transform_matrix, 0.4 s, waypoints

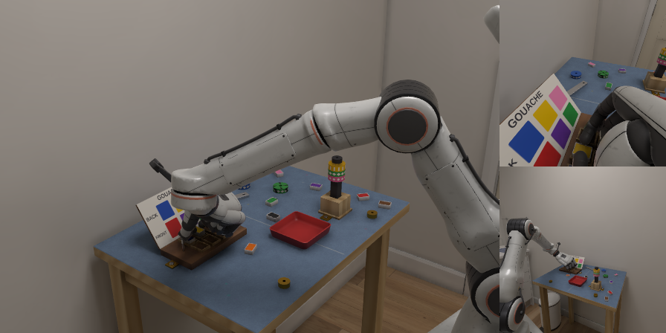R 676 249 29, 49 9 -86, 19 -98 1, 5, tips 25 46 155, 26 81 157, 9 64 89, -14 61 79, -31 59 72. Camera -340 874 739, 72 -56 -42, -62 -78 -3
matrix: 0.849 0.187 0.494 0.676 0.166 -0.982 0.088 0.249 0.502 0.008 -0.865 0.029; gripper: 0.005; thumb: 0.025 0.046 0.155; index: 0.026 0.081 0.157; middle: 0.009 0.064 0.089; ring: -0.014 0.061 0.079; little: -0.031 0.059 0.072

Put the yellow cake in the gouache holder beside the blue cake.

matrix: 0.849 0.188 0.494 0.677 0.166 -0.982 0.088 0.248 0.502 0.008 -0.865 0.026; gripper: 0.000; thumb: 0.025 0.053 0.152; index: 0.027 0.075 0.154; middle: 0.009 0.063 0.090; ring: -0.014 0.061 0.080; little: -0.030 0.059 0.073
